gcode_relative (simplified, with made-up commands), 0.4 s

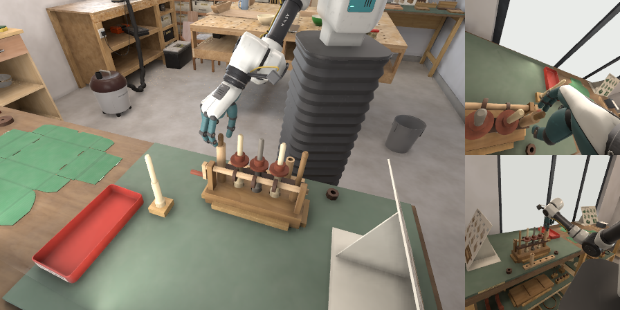R 504 -463 220, 0 0 -100, 66 -75 0, 37, tips 15 21 125, 23 73 126, 7 73 126, -10 40 66, -22 39 60. Base. Camera 1037 -431 607, -76 0 -65, -1 100 1

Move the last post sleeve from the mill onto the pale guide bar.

G91 G1 X0.9 Y1.2 Z-19.6 A0.0 B0.0 C0.0 S36.7
